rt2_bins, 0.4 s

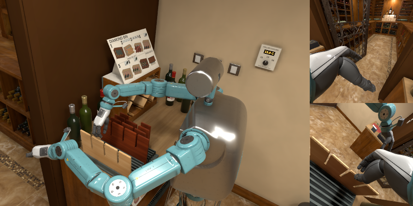R 522 125 253, 0 -7 -100, 15 99 -7, 18, tips 15 31 124, 21 63 126, 4 63 125. L 669 361 254, 41 -52 -75, -80 -60 -3, 96, tips 16 9 124, 21 -100 126, 4 -103 126. Base. Camera -20 944 1053, 27 -81 -52, -92 -37 10

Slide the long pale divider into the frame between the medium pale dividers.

0 129 134 116 128 128 122 207 128 128 128 128 128 128 128 128 128 128 128 128 128 128 128 0 128 128 128 128 128 128 128 128 128 128 128 128
